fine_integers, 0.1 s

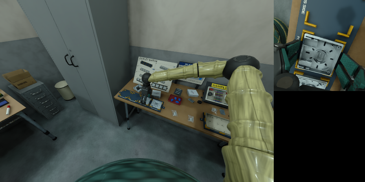R 731 -94 825, -1 0 -100, 88 -47 -1, 96. Base. Camera 135 -2 1436, 76 -2 -65, -2 -100 0
73108,-9430,82472,-26894,-16159,97,9637,0,0,0

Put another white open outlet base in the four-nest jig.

73131,-9364,83442,-26891,-16158,103,9639,19,0,2
